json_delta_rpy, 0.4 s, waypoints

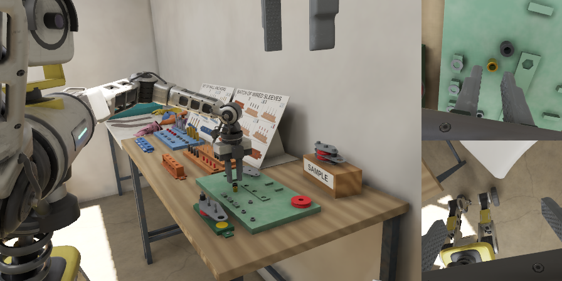R 398 -243 1310, 0 0 -100, 0 -100 0, 110. L 461 356 907, -1 0 -100, 97 23 0, 24. Base. Camera 244 -584 1308, 15 95 -27, 98 -18 -9

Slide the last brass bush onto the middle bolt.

{"right": {"position": {"x": -0.1, "y": 0.0, "z": 0.1}}, "left": {"position": {"x": 0.4, "y": 0.6, "z": -34.3}, "rotation": {"roll": 0.2, "pitch": -0.2, "yaw": 0.0}}}
